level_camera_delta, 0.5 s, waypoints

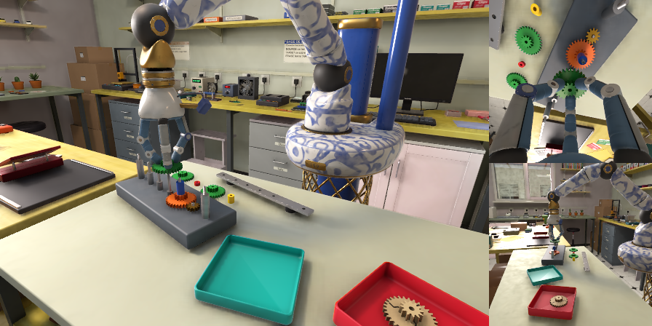R -161 206 559, 1 100 1, -70 1 -72, 21, tips 0 -19 146, 16 8 146, -17 10 144. Camera 327, 0 36 93, 100 -1 0

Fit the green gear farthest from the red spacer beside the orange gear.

R502510499500510500486t500510496i491490494m505496498
